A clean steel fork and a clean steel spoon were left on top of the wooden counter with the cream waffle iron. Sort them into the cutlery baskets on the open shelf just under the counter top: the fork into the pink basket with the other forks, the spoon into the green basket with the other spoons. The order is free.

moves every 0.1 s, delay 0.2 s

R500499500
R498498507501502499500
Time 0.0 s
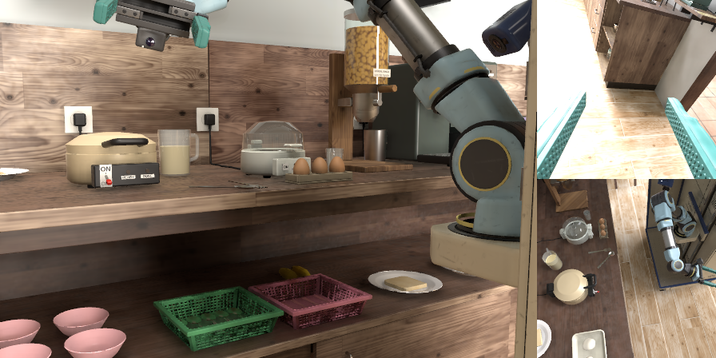C507 R477481370518530406405480475080e539435474

R495495519503506498500
R492492533504511497500
R489490543505514496500
R487489549506515495500
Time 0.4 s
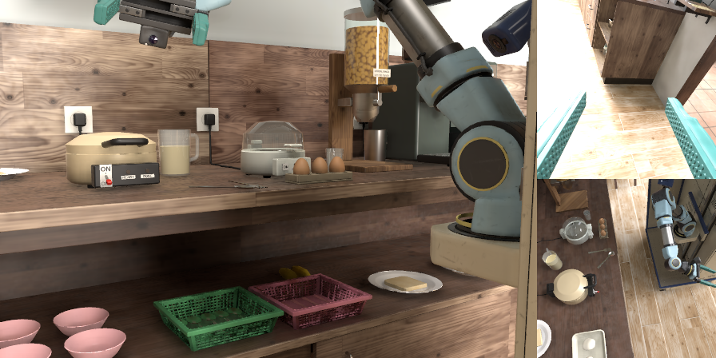C507 R475479378510533406403484484080e546432474

R486489549506516495500
R486489550506516494500
R487488550506516494500
R488488549505516494500
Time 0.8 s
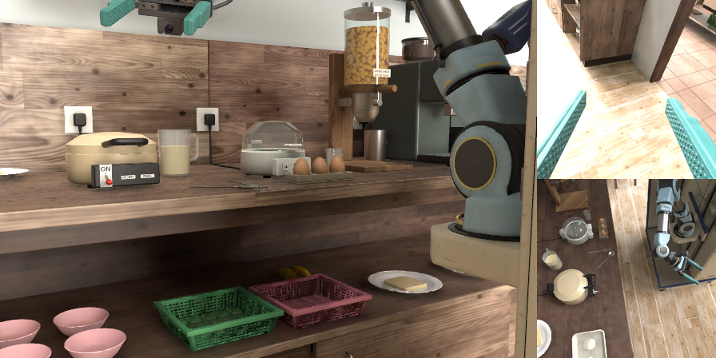C507 R468474400490542410401492507080e560425471

R488489549505517494500
R488490550505517494500
R488489550504516494500e510497495
R489489550504516494500e507498499
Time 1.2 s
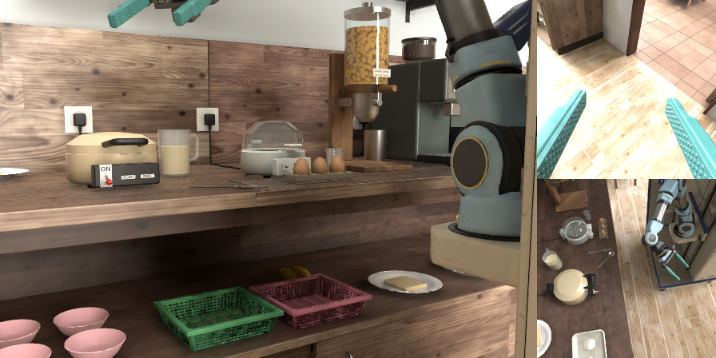C507 R463470422472551418405500532080e568421465

R490489550504517494500e505498498
R491489549503517494500
R491489550503517494460
R492489550503517494460
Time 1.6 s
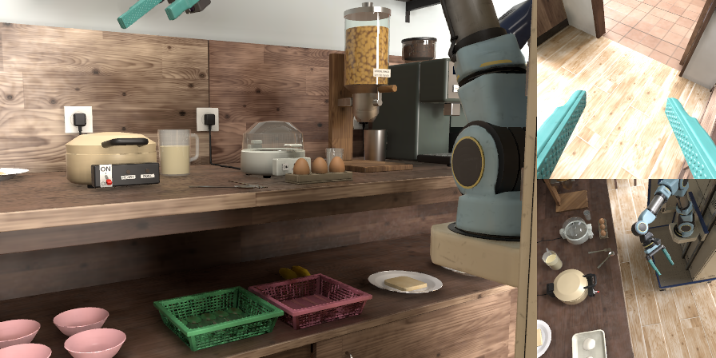C507 R458465444458558430417506555080e571420464

R493489551503517494460
R495489552503517494500
R497489552503517494500
R502489552503517494500
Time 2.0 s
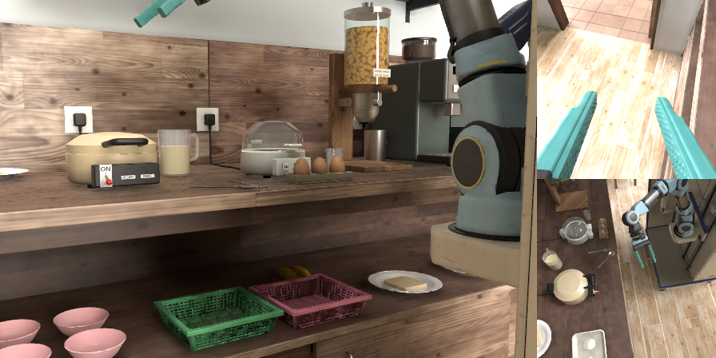C507 R455460467448565445435510575050e570421466

R507489553503517495500
R511490553503516495500
R514491553504516496500
R517493552504517496500e506500503
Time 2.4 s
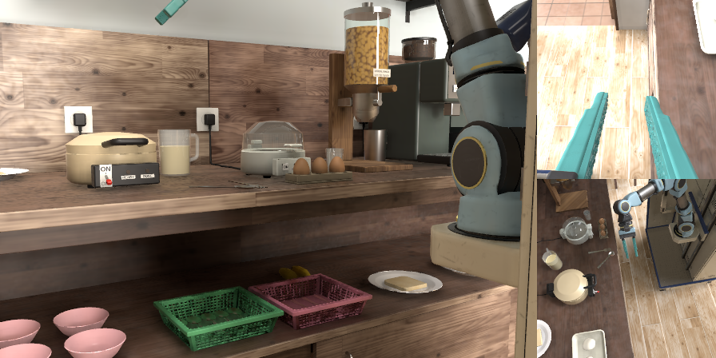C507 R457456491442572463457511589037e570422468

R519493550504518496500e506500503
R521494552504518496500
R522495550504517496500
R522496548504517496500
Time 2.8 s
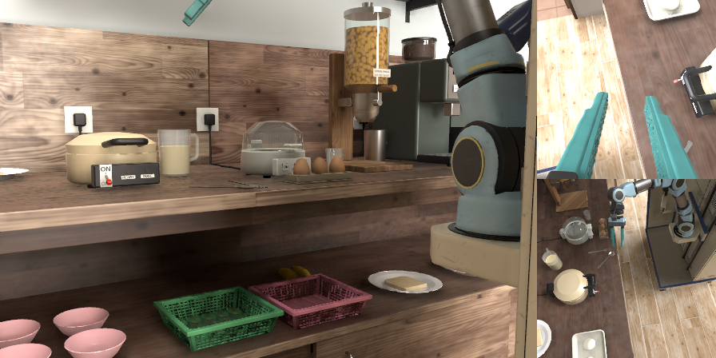C507 R465453514439578483483508598037e572422469

R523497548504518496500
R522498544503517497500
R518498535502513497500
R515498527502510497500
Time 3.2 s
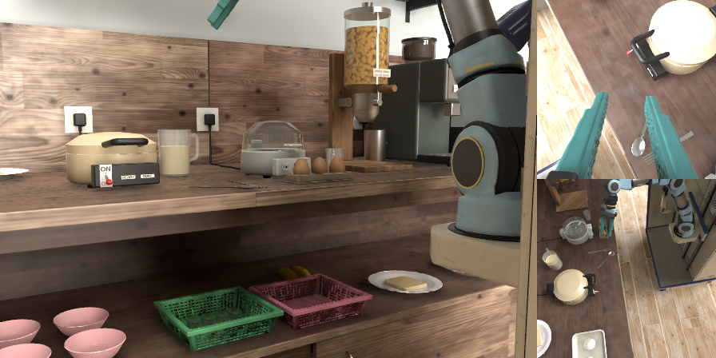C507 R475452535442581503509503600037e572422471

R510499519502507498500
R506499510501504499500
R503499504501502500500
hold
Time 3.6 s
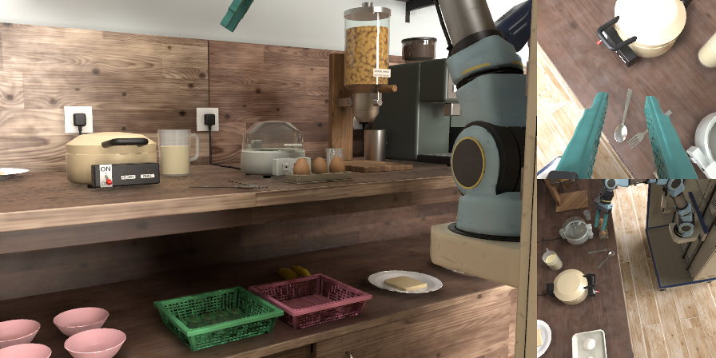C507 R479451544445583511520500598037e571423472

R500499499500500500500
hold
hold
hold
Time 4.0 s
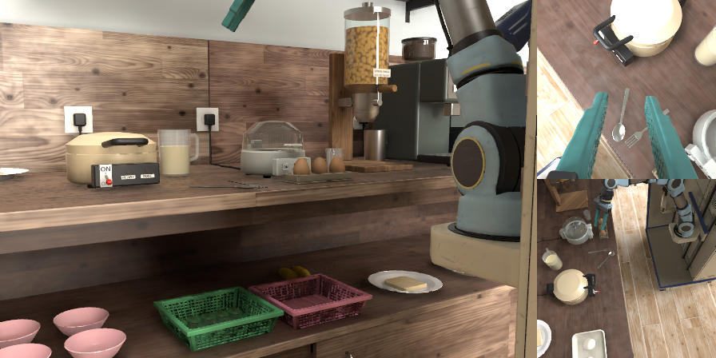C507 R480451544445583511520500598037e572423472

hold
hold
hold
hold
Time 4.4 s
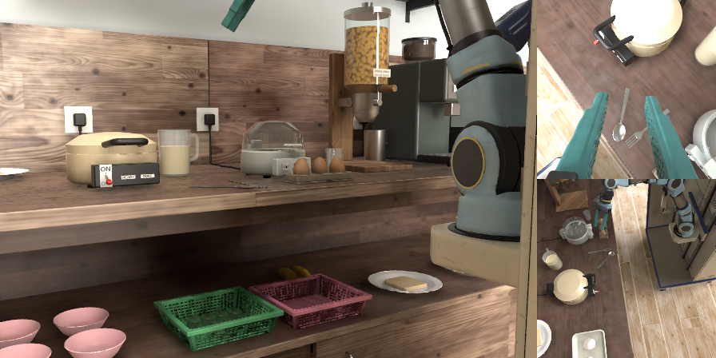C507 R480451544445583511520500598037e572423472

R501502499e502503501
R501506499e502507501
R500510500e500512501
R500514500e500516501
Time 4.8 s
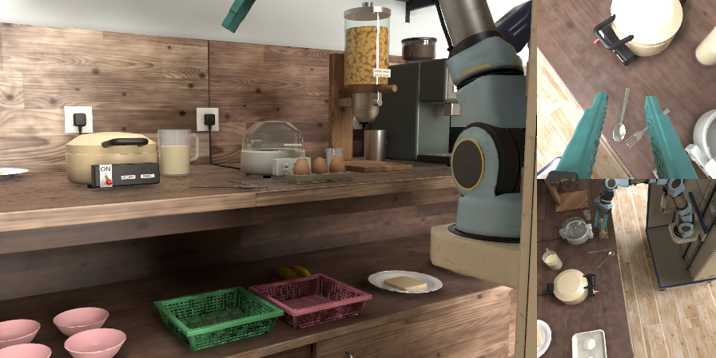C507 R480453544445583511520500598037e572424472

R500519500e500519500
R501523500e500520499
R501524500e501520499
R500522500e501520499
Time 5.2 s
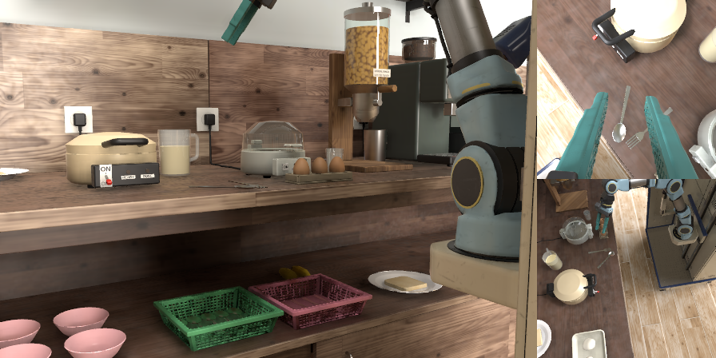C507 R480461544445583511520500598037e572432472

R500520499e500520500
R500519499e500520500
R501520500e500520500
R501518500e500520500
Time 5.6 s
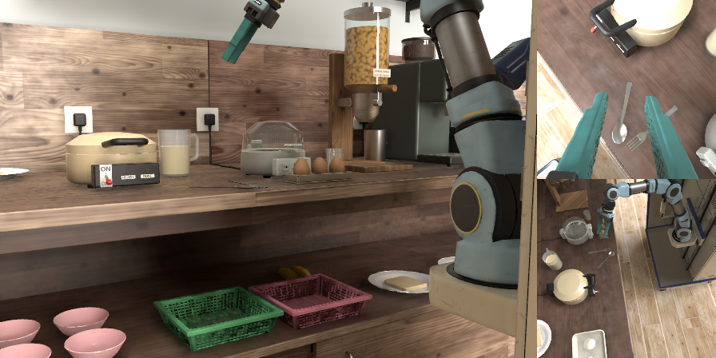C507 R480471544445583511520500598037e572441472

R500519500e500520500
R500519500e500520500
R500520500e500520500
R501519500e500520500
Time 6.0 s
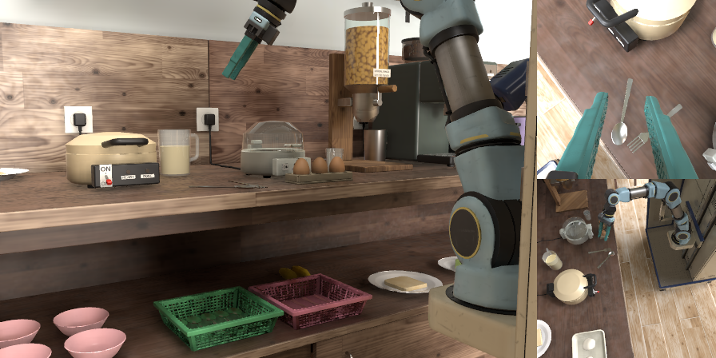C507 R480480544445583511520500598037e572450472

R501519500e500520500
R500518499e500520500
R500520499e500520500
R500519500e500520500
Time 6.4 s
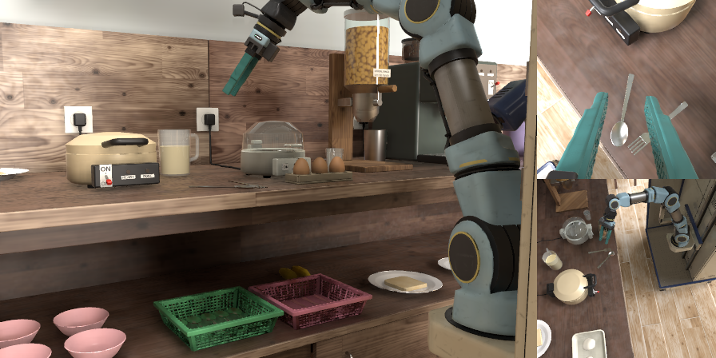C507 R480489544445583511520500598037e572459472

R501519500e500520500
R501519500e500520500
R500519500e500520500
R500518500e499520501
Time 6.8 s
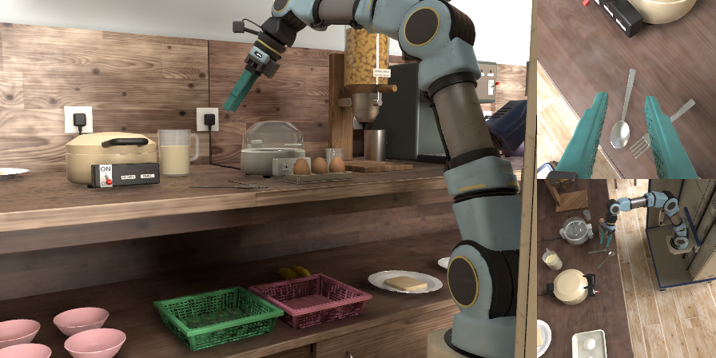C507 R480498544445583511520500598037e573468472

R500518500e500520500
R500518500e500520500
R500520499e500520500
R501521499e500521500
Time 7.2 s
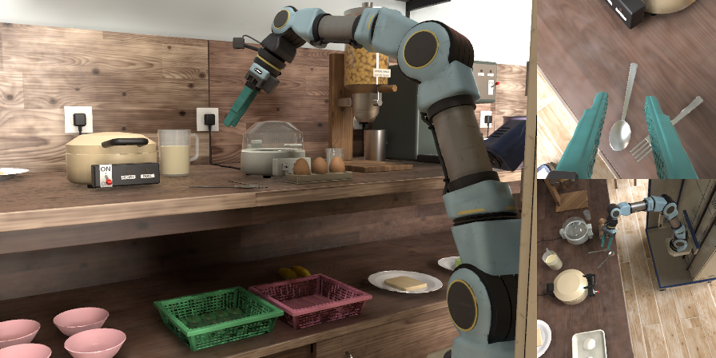C507 R480506544445583511520500598037e572476472

R501518500e500521501
R500513500e499521502
R500509500e499516501
R500505500e499508500
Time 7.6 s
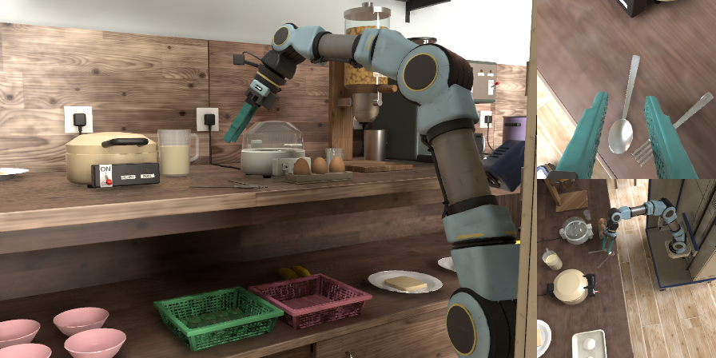C507 R480515544445583511520500598037e572486472

hold
hold
hold
hold
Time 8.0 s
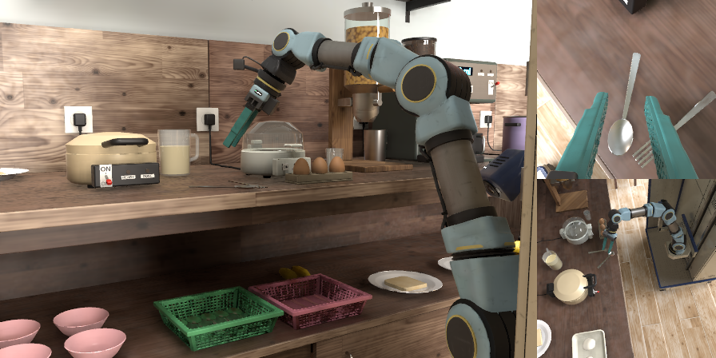C507 R480516544445583511520500598037e572488472

R498511501500502500500
R494523503500504500500
R492530504500505500500
R491533504500505500500
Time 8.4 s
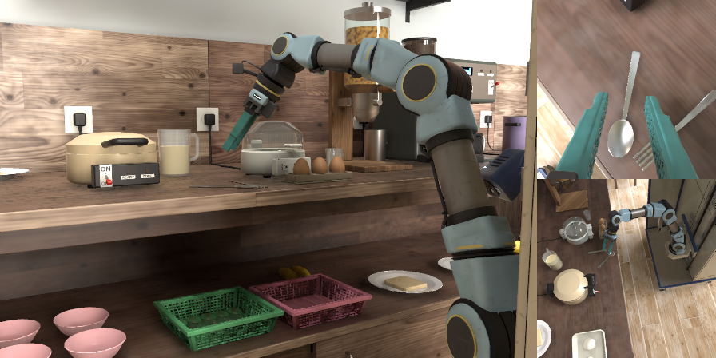C507 R478521545445583513523500597037e572488472

R492529504500505500500
R494523504500504500500
R496516502500503500500
R498510501
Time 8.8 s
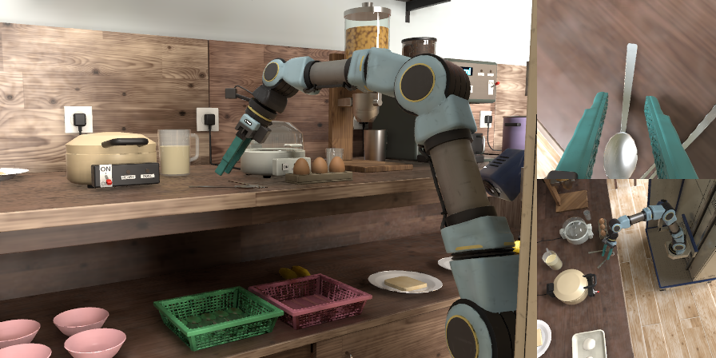C507 R475534547447583517530500595037e571488471

hold
R500500501
hold
hold
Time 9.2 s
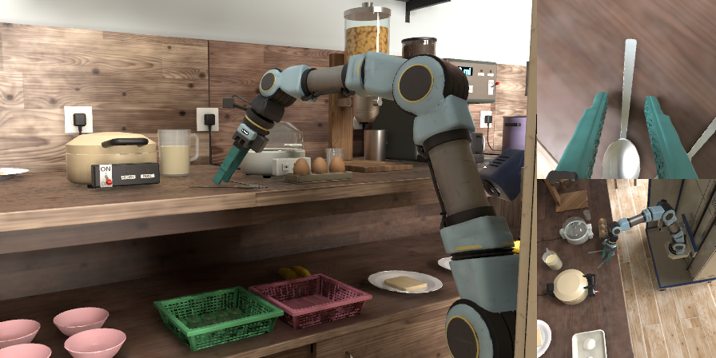C507 R474537547447583517531500595037e570488471

R501500500
R501502500
R500504500
R500504500
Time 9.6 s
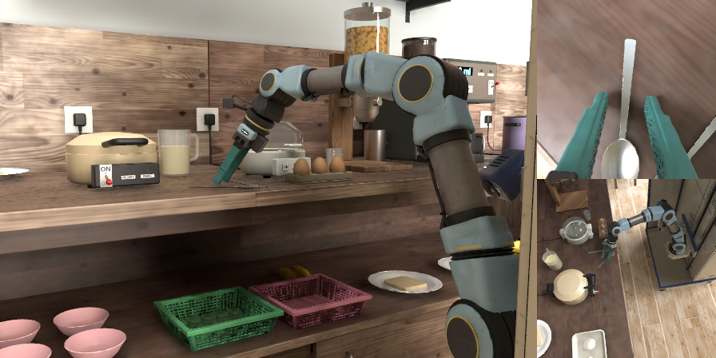C507 R474537547447583517531500595037e571488471

R500504499
R501505499
R501505500
R500504500
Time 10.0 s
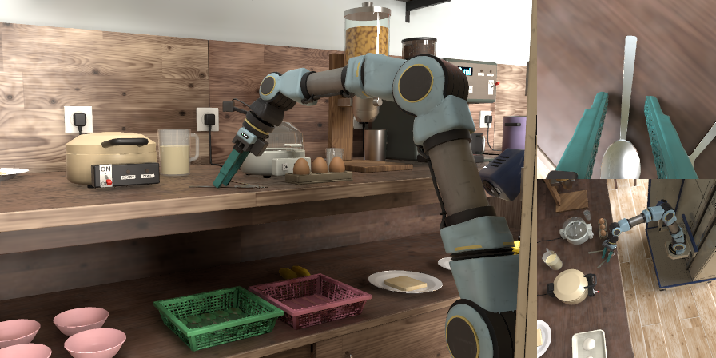C507 R474539547447583517531500595037e571488471

R500499500
hold
hold
hold
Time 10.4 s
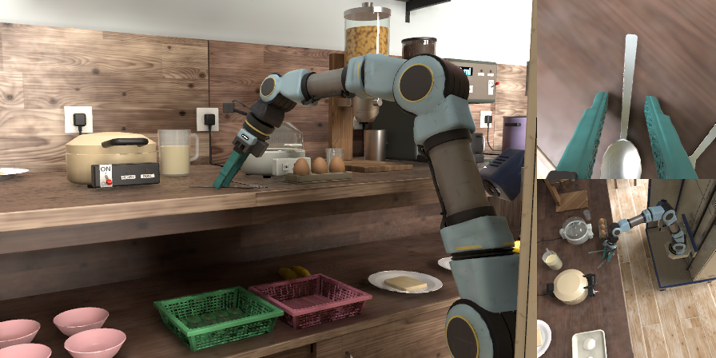C507 R474539547447583517531500595037e571488471

hold
hold
R500500500
R500501500500500500463
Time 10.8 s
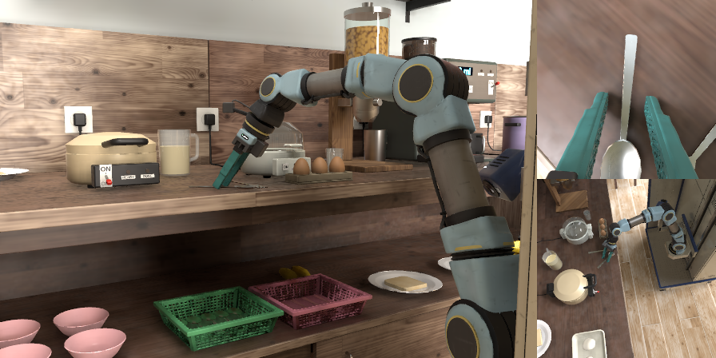C507 R474539547447583517531500595037e571488471

hold
hold
R500501499500500500500
hold
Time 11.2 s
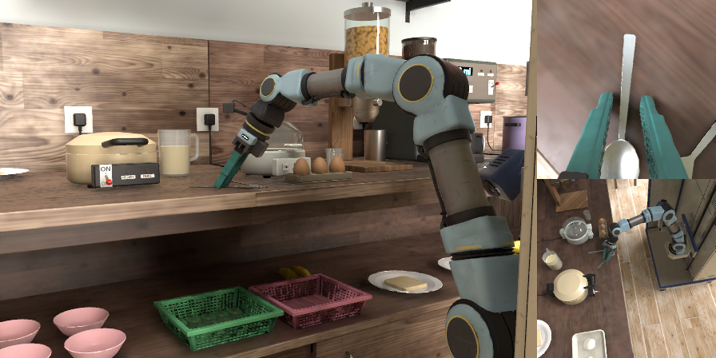C507 R474539548447583518532500595018e571488471

hold
hold
hold
R502495499
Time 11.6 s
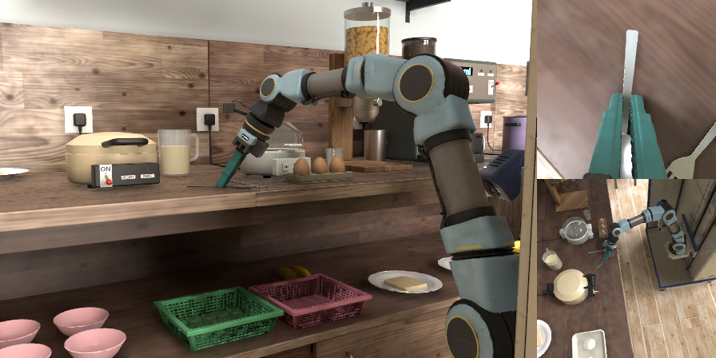C507 R474539547447583518532500595007e571488471

R505488497
R510479492
R515476486
R521481473499499498500
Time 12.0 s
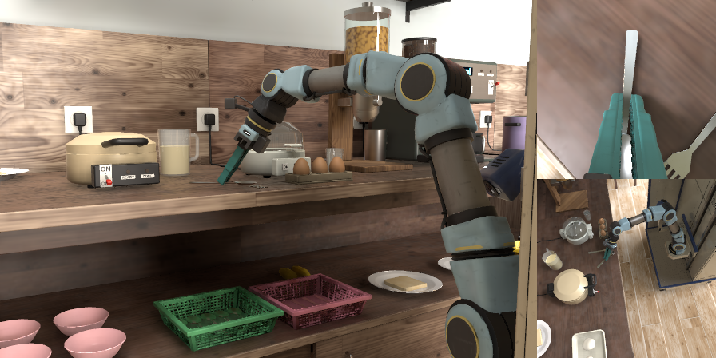C507 R477535546447583518532500595007e572486469

R525490460498498497500
R527496453497497496500
R527499453497497496500
R527503454497498496500
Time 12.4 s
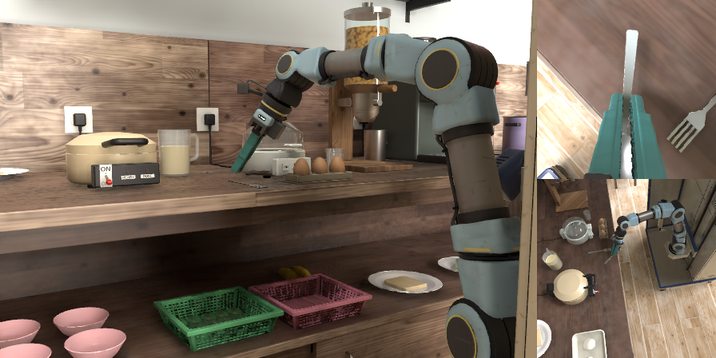C507 R487529530449585515529501596007e578481453

R526508455498499496500
R522518458498500497500
R519530464499502498500
R513541476499504498500e504502470
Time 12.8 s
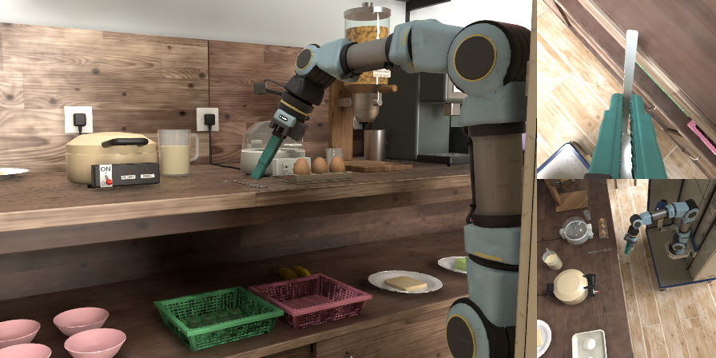C507 R498534510453588511528503596007e583480432

R506548486500505499500
R501551496501505500500
R497551502501506501500
R495551506501507501500
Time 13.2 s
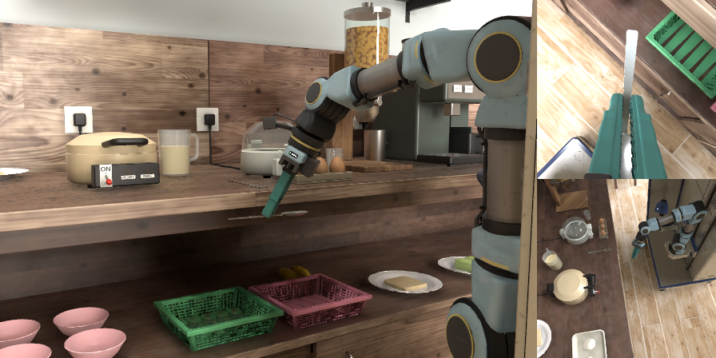C507 R502554503455588515535502594007e585480424

R494551508502507501500
R494552509502507502500
R494551510502507502500
R494549512503507503500
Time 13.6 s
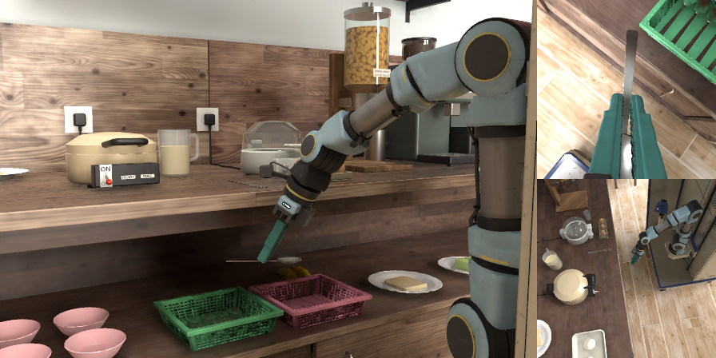C507 R499578506455587521544501590007e582480435

R494548516504508505500
R495543521506509507500
R497536525507509509500
R499524529509509511500e501514554
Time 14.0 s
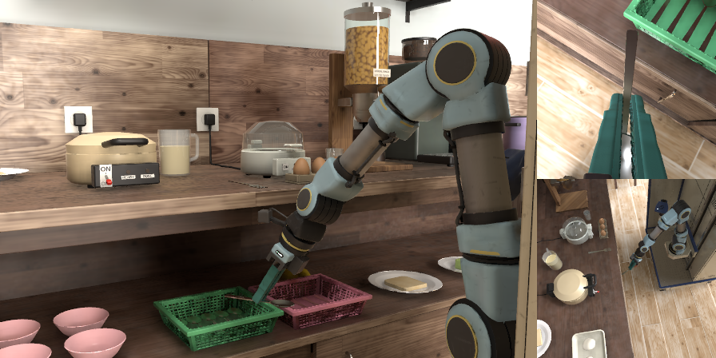C507 R496599513452582532555499584007e576482454

R500511532510509512500e503514545
R498504534510510513500e498514536
R497501538510511512500e493516533
R492500544509512510500
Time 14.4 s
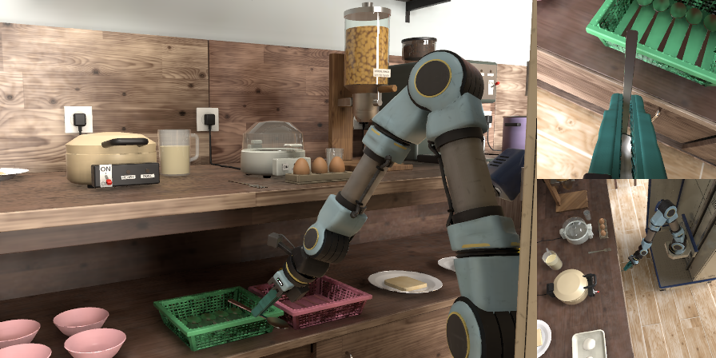C507 R496606526445567549566499575007e576488475

R488500547507514507500
R485502541505514504500e480518525
R486502533502512502500
R489501524500509500500
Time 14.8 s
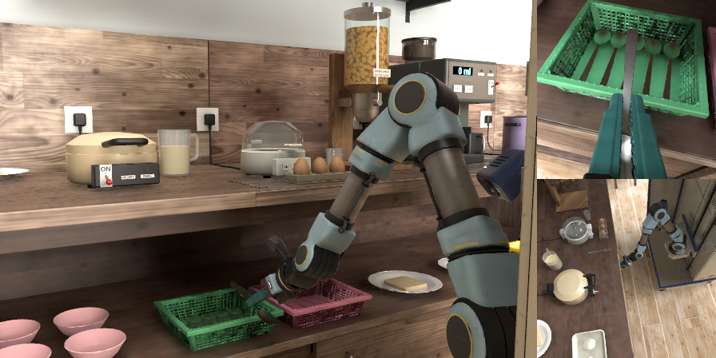C507 R491607545449555566579500561007e570496488

R492500515499506500500
R495500507500503500500
hold
R500499500
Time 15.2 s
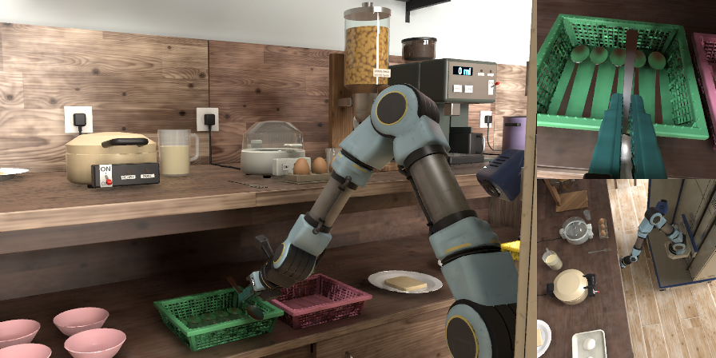C507 R487608553456555571585500553007e564499490

hold
R499499501
R494499509
R489499519
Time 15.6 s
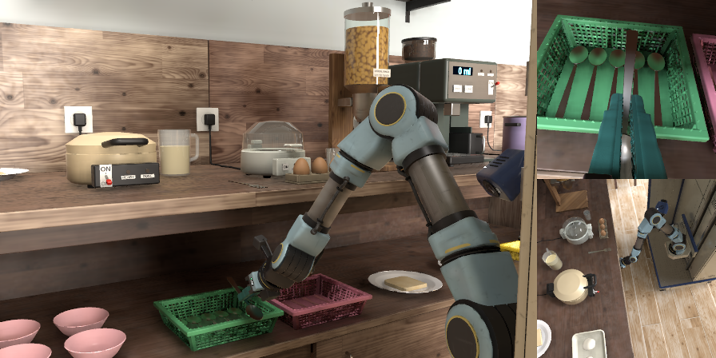C507 R487608553456555571585500553007e564499491

R484498528499500500500
R480499534
R478502536499500500500
R480507534498500499500
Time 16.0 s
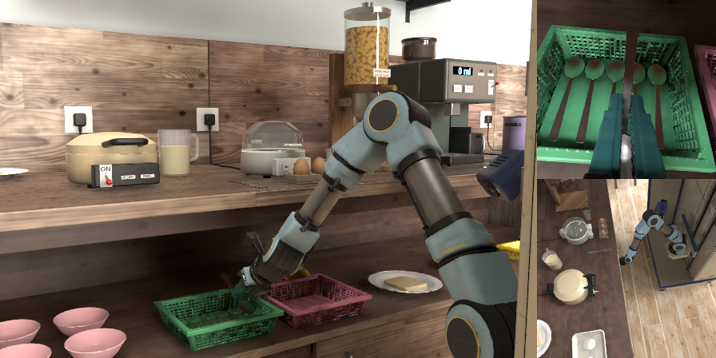C507 R480608565456556570585500553007e561504495

R485519525497500498500
R491531515496500497500
R496534506494500497500
R500531501493500497500
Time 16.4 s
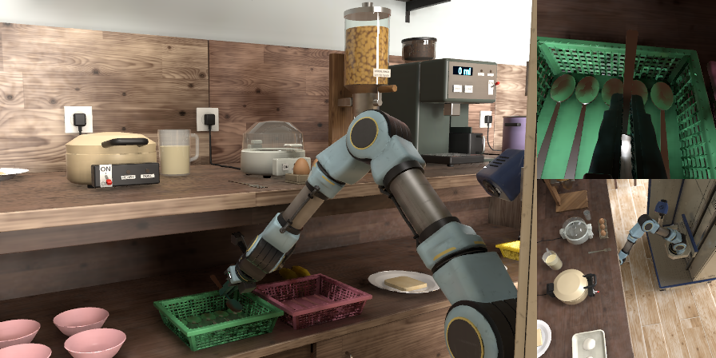C507 R473616576458561568585500552007e553513502

R500525500494500496500
R500519500495500497500
R500512499496500498500
R501507499
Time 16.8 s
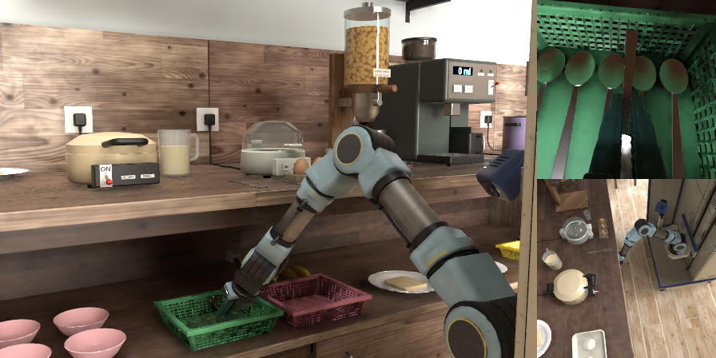C507 R472628577462569562585501552007e548518504

R501503499499500499500
hold
R500499500
hold
